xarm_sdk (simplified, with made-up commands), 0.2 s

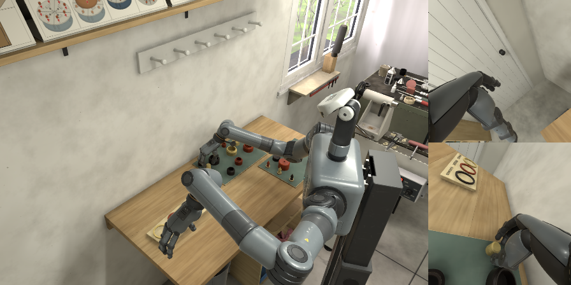R 593 -386 931, 1 -1 -100, 82 58 0, 30, tips 16 23 124, 26 70 124, 6 68 125, -13 42 59. L 507 339 1230, 0 -1 -100, -56 -83 0, 96, tips 17 13 122, 29 -106 123, 6 -107 125, -18 -107 121. Camera 236 1043 2169, 18 -78 -60, -97 -24 2
right.set_servo_cartesian([593.3, -385.5, 931.0, 180.0, 0.4, 125.3])
right.set_gripper_position(265)
right.move_thumb(15.8, 22.6, 123.8)
right.move_index(25.6, 70.1, 124.4)
right.move_middle(5.6, 67.9, 124.6)
right.move_ring(-13.4, 42.0, 58.9)
left.set_servo_cartesian([507.1, 339.1, 1230.1, 179.7, -0.4, -34.0])
left.set_gripper_position(850)
left.move_thumb(16.9, 12.6, 122.0)
left.move_index(29.1, -106.0, 123.5)
left.move_middle(5.6, -106.9, 124.6)
left.move_ring(-18.0, -107.0, 121.0)

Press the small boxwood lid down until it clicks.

right.set_servo_cartesian([591.6, -384.7, 937.9, 180.0, 0.4, 125.3])
right.set_gripper_position(267)
right.move_thumb(16.6, 22.6, 123.8)
right.move_index(25.6, 69.1, 124.4)
right.move_middle(5.6, 69.3, 124.7)
right.move_ring(-13.4, 40.0, 64.9)
left.set_servo_cartesian([506.9, 339.0, 1230.1, 179.7, -0.4, -34.0])
